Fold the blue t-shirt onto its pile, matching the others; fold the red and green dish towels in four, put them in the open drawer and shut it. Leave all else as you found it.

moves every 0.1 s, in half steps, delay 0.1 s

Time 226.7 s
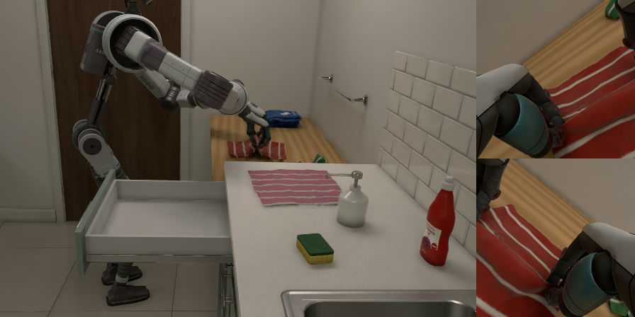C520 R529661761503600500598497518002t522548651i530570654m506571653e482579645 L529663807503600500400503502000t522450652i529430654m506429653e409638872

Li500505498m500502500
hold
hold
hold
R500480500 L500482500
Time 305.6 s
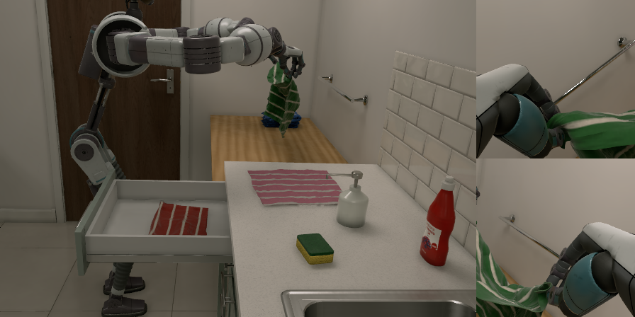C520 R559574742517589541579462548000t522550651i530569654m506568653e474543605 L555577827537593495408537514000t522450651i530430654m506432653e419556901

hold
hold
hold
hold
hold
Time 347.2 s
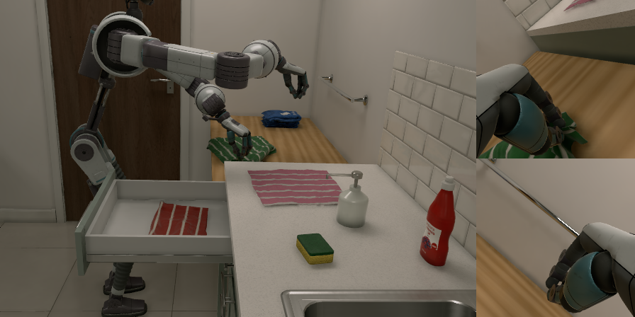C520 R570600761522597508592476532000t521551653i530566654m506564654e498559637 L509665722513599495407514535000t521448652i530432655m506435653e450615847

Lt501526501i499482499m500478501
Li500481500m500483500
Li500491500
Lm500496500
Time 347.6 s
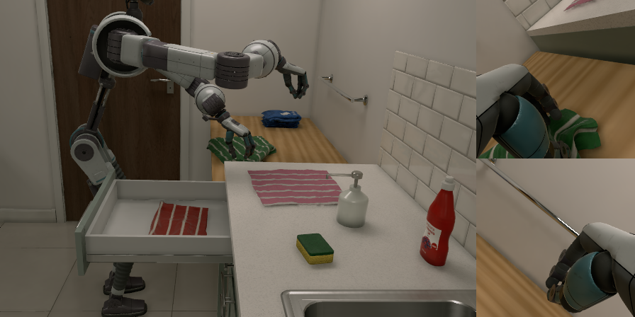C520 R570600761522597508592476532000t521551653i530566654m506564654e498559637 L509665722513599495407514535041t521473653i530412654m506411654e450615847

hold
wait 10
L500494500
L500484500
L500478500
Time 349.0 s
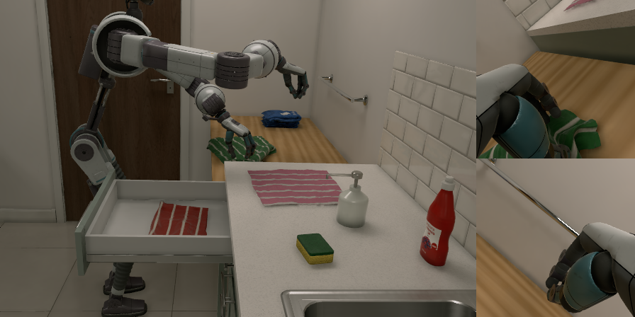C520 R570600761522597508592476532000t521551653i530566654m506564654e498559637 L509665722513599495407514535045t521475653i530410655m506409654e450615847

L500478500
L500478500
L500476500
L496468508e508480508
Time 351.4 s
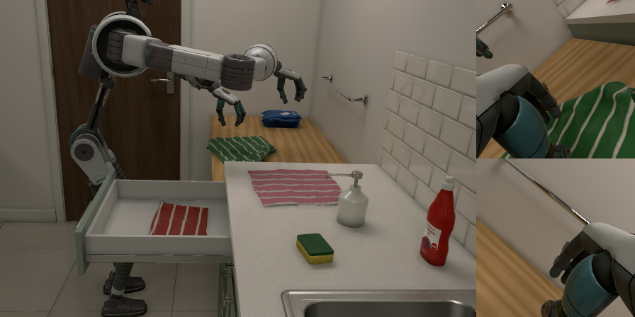C520 R565608774517598506593482531040t521528653i530588655m506588654e503563649 L495639764511599497403511523045t521475653i530410655m506409654e431597883

R486522539 L477496585500496500500e422468559
R485526537498500504500 L477498583500494500500e420468557
R486526539498502504500 L477498583e418466553
R478532553500502504500 L475502585e410462550
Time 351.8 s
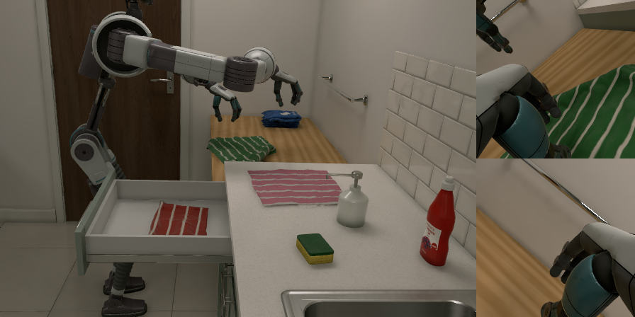C520 R562614782514599504594485530042t521526653i530589654m506589654e505565657 L490638782511599498402511519045t521475653i530410655m506409654e414591896

R471544567500502504500 L476506589500498502500e406460548
R469544575498502504500 L476506589500496500500e404456542
R467548575 L474510589
R467544573498500502500 L474508589
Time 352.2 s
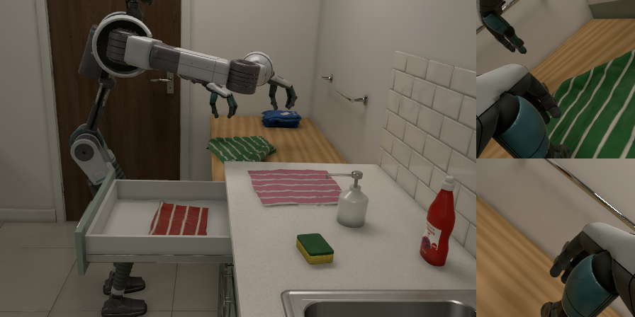C520 R556622795511599504595489529042t521526653i530589654m506589654e508570670 L485639800510599498402511517045t521475653i530410655m506409654e394582906

R465550571498500504500e505526572 L474508589
R467548571500502504500e503522574 L476506589500498500500
R469544573500502502500e499524574 L476508589
R469546573500502502500e495526576 L476508589500498500500
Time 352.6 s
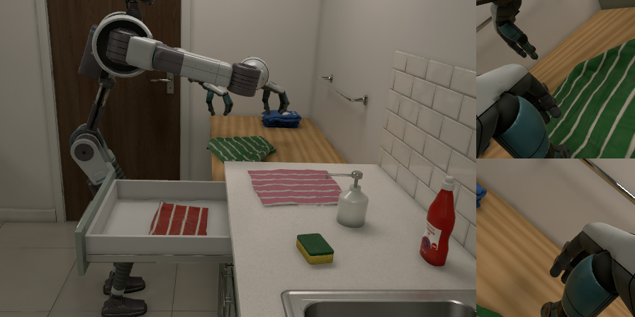C520 R549632811508600503596492528042t521526653i530589654m506589654e509575686 L479641819511599499402511517045t521475653i530410655m506409654e373573912

R467548573498502502500 L476508589
R467546573498502504500 L476508589500498502500
R469542569 L475508583
R480528543 L484504553500498500500
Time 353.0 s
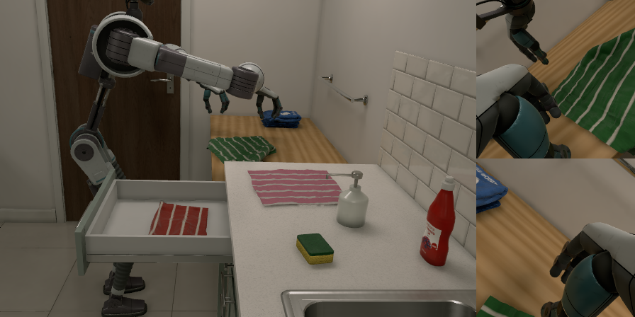C520 R542642826506600501596494527042t521527653i530589654m506589654e507581702 L474643838510599499402510516045t521475653i530410655m506409654e355562913

Re499500514
L502498498
hold
hold
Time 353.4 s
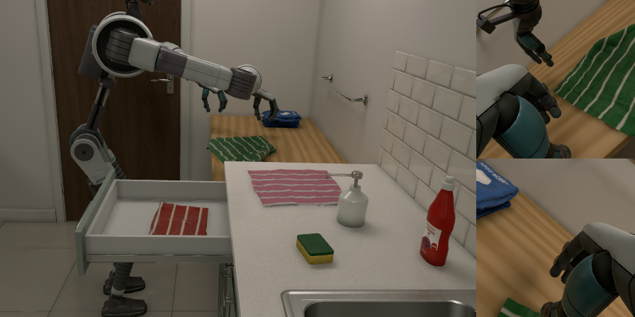C520 R540645832505600501596494526042t521526653i530589654m506589654e506583708 L472643845510599499402511515045t521475653i530410655m506409654e349559913

R500500502
hold
R500500502
hold
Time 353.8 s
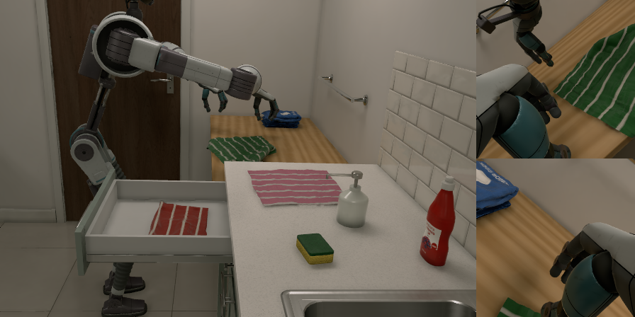C520 R540646832505600501596494527042t521526653i530589654m506589654e506583708 L472643845510599499402510515045t521475653i530410655m506409654e350559913

hold
hold
hold
R498504502500486500500
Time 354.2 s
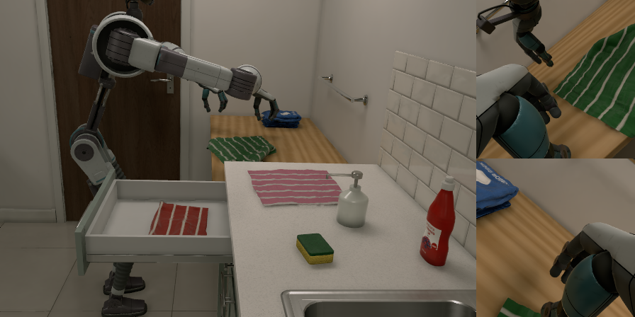C520 R540646832505600501596495526042t521526653i530589654m506589654e506583708 L472643845510599499402510515045t521475653i530410655m506409654e350559913

R496510502500470500500
R498514498500464502500
R498514498500464502500
R498512500500464500500e503492474
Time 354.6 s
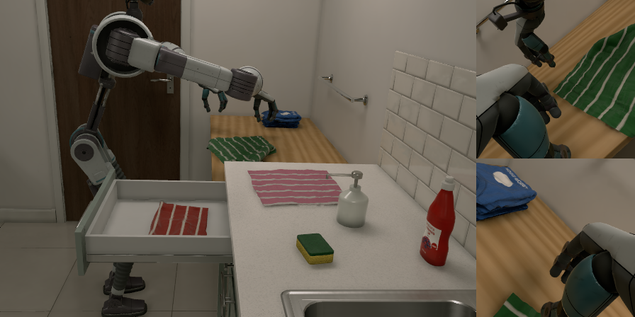C520 R539648832504600502589495545042t521526653i530589654m506589654e506583704 L472643845510599499402510515045t521475653i530410655m506409654e350559913

R498514500500466500500e505490476
R498512500500466502500e503492476
R496516500500464502500e503498480
R498510500502464500500e503492482
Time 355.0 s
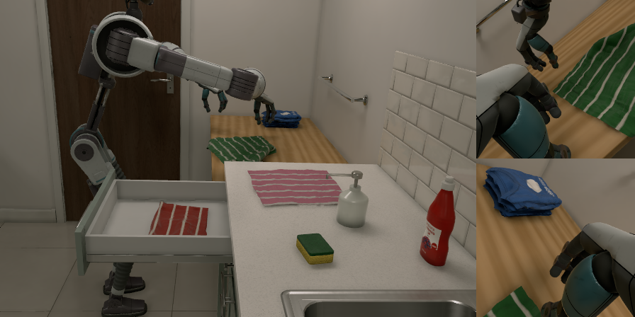C520 R538651833504600502574496567042t521526653i530589654m506589654e507582699 L472643845510599499402510515045t521475653i530410655m506409654e350559913

R498514500502466502500
R498512500500466502500
R496514500500464502500
R498514500500464502500
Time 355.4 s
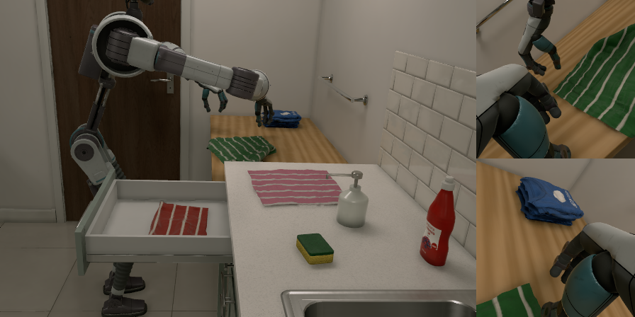C520 R537654833503600503554496584042t521526653i530589654m506589654e508580696 L472643845510599499402510515045t521475653i530410655m506409654e350559913

R498512502500466502500
R498510502500466500500
R496512500500466500500e502494506
R498514500500466502500e500498510
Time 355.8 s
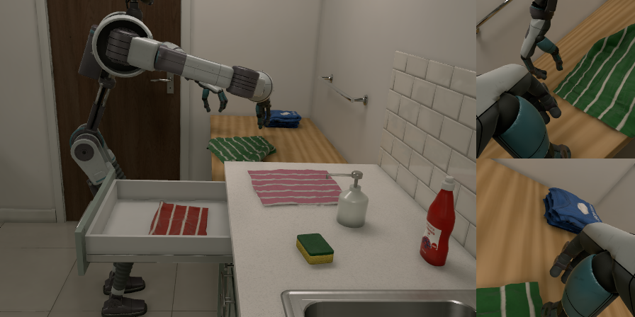C520 R537656833502600503531496595042t521527653i530589654m506589654e508579696 L472643845510599499402510515045t521475653i530410655m506409654e350559913

R498514502500464502500
R496514502500464500500
R496514500498464500500
R498512500498466500500
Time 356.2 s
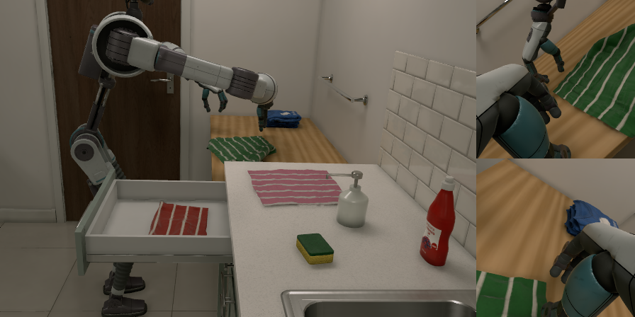C520 R536659833501600503505497600042t521526653i530589654m506589654e507581699 L472643845510599499402510515045t521475653i530410655m506409654e350559913

R496514502498466502500
R496514502500464502500
R496514502500466500500e491518528
R498508500500480500500
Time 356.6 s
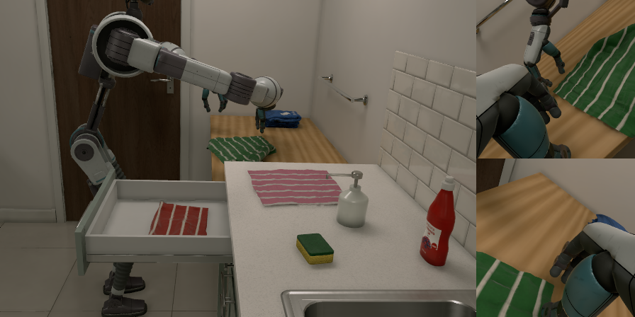C520 R535662834499600503479497598042t521527653i530589654m506589654e505587704 L472643845510599499402510515045t521475653i530410655m506409654e350559913

hold
hold
hold
hold
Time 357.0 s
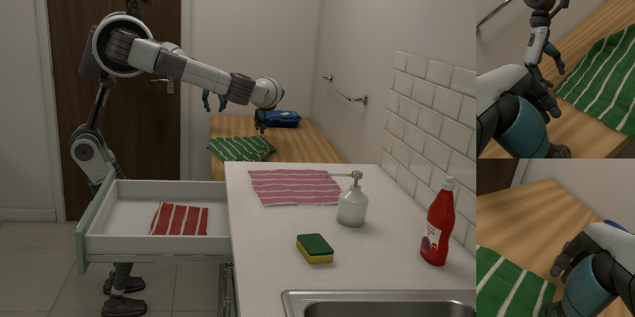C520 R535662834499600503474497596042t521527653i530589654m506589654e505588706 L472643845510599499402510515045t521475653i530410655m506409654e350559913

hold
R502502498
hold
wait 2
R500514498
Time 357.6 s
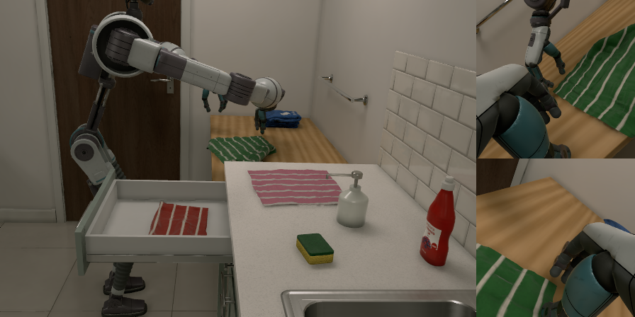C520 R535663833499600503474497596042t521527653i530589654m506589654e505588706 L472643845510599499402510515045t521475653i530410655m506409654e350559913

R498530498
R496538496
R498534498
R498524498
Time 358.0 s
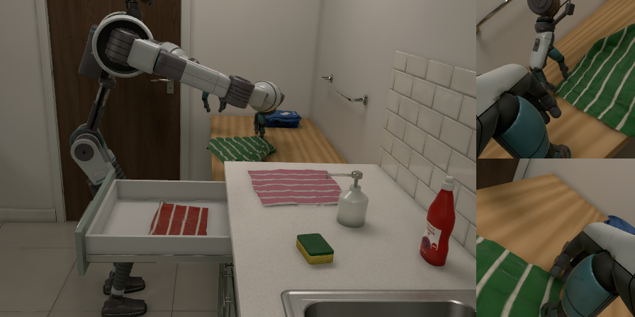C520 R535669833499600503474497596042t521527653i530589654m506589654e504591706 L472643845510599499402510515045t521475653i530410655m506409654e350559913

R498516500
R500510500
R500510500
R500512500
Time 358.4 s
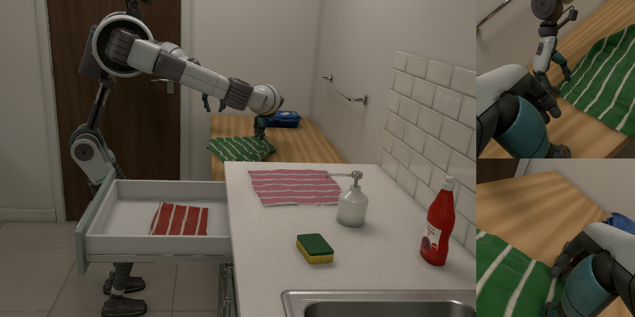C520 R535672833499600503474497596042t521527653i530589654m506589654e503593707 L472643845510599499402510515045t521475653i530410655m506409654e350559913

R500510500
hold
hold
hold
Rt500502500i500499500m500498500
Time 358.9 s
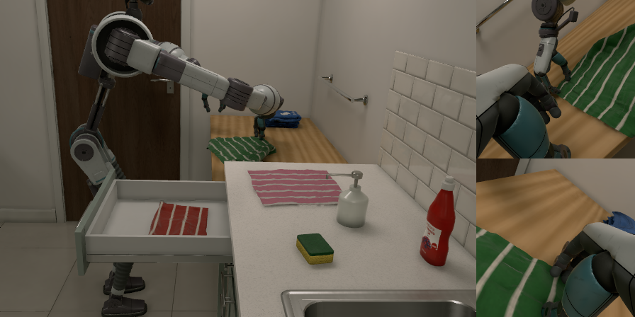C520 R535673833499600502474497596042t521527653i530589654m506589654e502594707 L472643845510599499402510515045t521475653i530410655m506409654e350559913

R500508500t500503500m500499500
Rt500507499i500496499m500498499
R500508500t501512498i500493499m500497499
Rt501512498m500497499
R500508500t501509498i500495499m500497499
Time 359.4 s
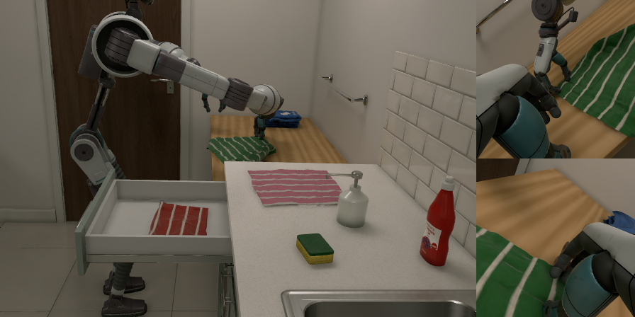C520 R535673832499600502474498597034t521531652i530585654m506587654e502594707 L472643845510599499402510515045t521475653i530410655m506409654e350559913

Rt500506499i500497500m500497500
R500506498i500497500m500497500
Rt500503500e502496500
Rt500504500i500497500m500497500
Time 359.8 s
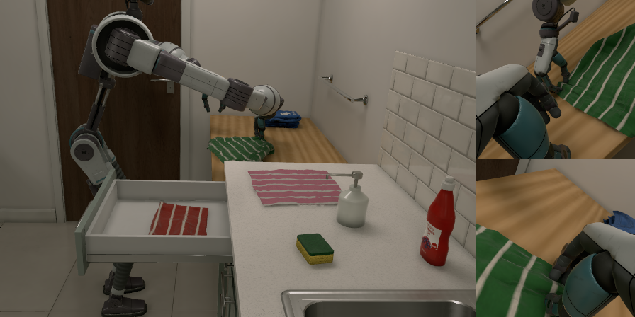C520 R535673832499600503474497596021t522540651i530580653m506583653e502594707 L472643845510599499402510515045t521475653i530410655m506409654e350559913

hold
R500506498t500504500i500497500m500497500
Rt500504500i500497499m500497500
Ri500496499m500497500
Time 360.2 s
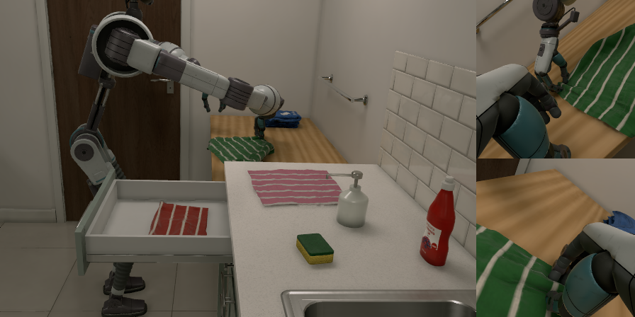C520 R535673832499600503474497596014t522544651i530577653m506580653e503593707 L472643845510599499402510515045t521475653i530410655m506409654e350559913

Rt500503500m500497500
R500506498i500497500
Rt500503499m500498500
Ri500497500m500498500
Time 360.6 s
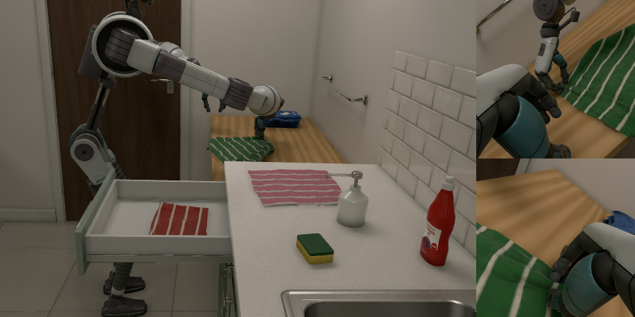C520 R535673832499600503474497596007t522547651i530573653m506576653e503593706 L472643845510599499402510515045t521475653i530410655m506409654e350559913

Rt500503500m500498500
R500506498m500498500
Rt500502500i500498500m500498500
Rt500502500m500498500
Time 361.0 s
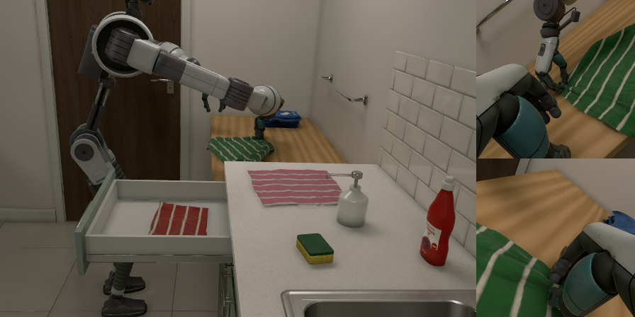C520 R535673832499600503474497596002t522550650i530571653m506574653e503593706 L472643845510599499402510515045t521475653i530410655m506409654e350559913

Rt500503499i500497499m500497499
hold
Ri500497499
hold
Rm500499500
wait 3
R500502498
R500496498
R502492500
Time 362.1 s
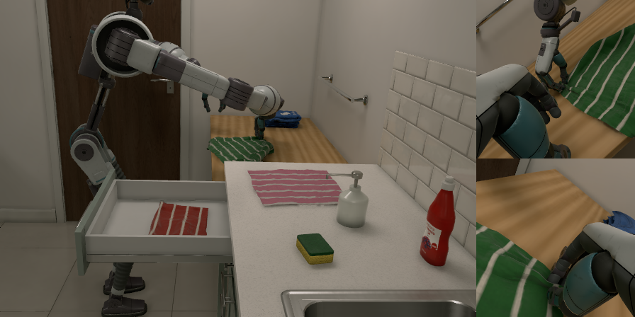C520 R535673831499600503474497596000t522551650i530570653m506571653e503593706 L472643845510599499402510515045t521475653i530410655m506409654e350559913

R502486500
R500486500
R502488500
R508488500
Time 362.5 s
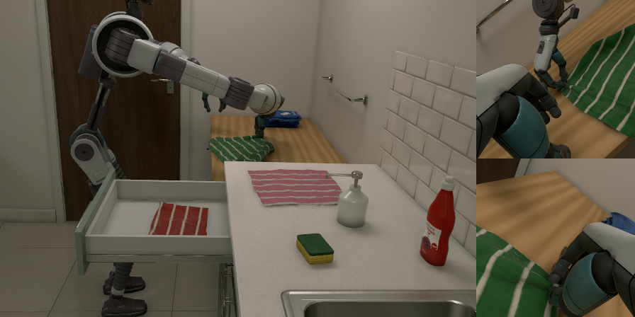C520 R535671831499600503474497596000t522551650i530570653m506571653e503592705 L472643845510599499402510515045t521475653i530410655m506409654e350559913

R518486501
R522486501
R522490501
R514494499
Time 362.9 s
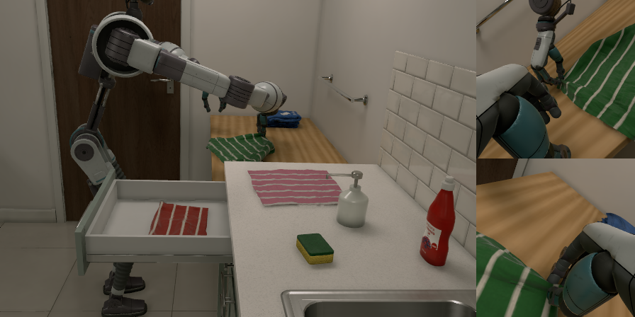C520 R538668832499600503474497596000t522551650i530570653m506571653e503591706 L472643845510599499402510515045t521475653i530410655m506409654e350559913

hold
hold
hold
hold
R510500500 L506506492500514500500
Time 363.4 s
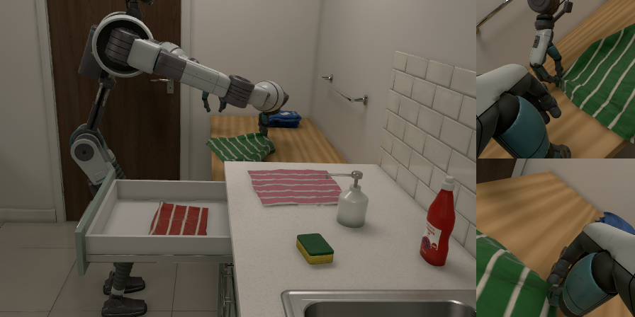C520 R540667831499600503474497596000t522551650i530570653m506571653e503591707 L472643845510599499402510515045t521475653i530410655m506409654e350559913

R520500499500502500500 L513510483500528502500
R526502499500504500500 L517512481502534502500
R526504497498506500500 L519510479502536502500
R524502495 L517510479500536502500
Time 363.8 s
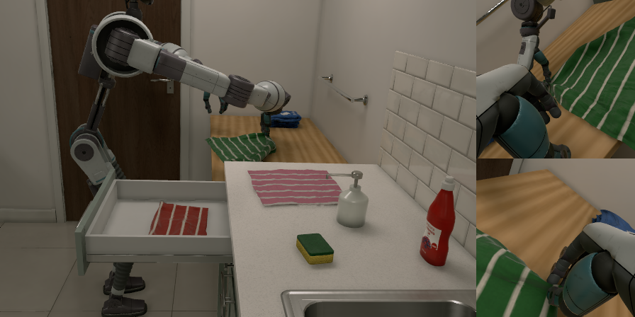C520 R543667831499600503475497597000t522551650i530570653m506571653e503591708 L474645842509600498405509531045t521475653i530410655m506409654e353561913

R524500497500504498500e502492506 L515510479500534502500
R524500497500504498500 L515510481502534502500
R526500497500504500500 L517510479502534502500e544508500
R526500497500504500500 L517510479502534502500
